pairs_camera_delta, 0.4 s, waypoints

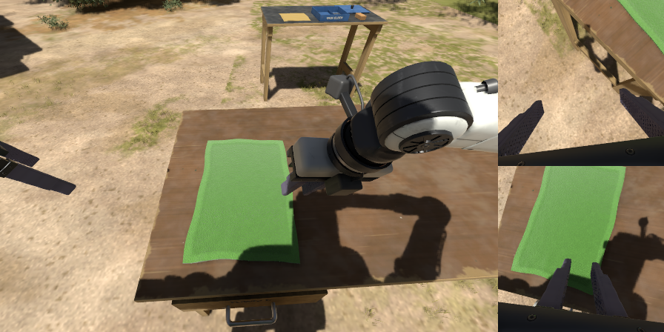R 95 44 421, -20 36 91, 98 2 21, 34. L -440 17 458, 11 40 91, 86 42 -29, 128. Base. Head 0 49. Camera 1366, 0 -66 -75

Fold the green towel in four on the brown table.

R: position x=-1 y=+0 z=+0 | L: position x=-1 y=+1 z=-2 rotation rx=+0.1 ry=+0.0 rz=+0.0 | base forward=+6 left=+0 turn_left=-2.2
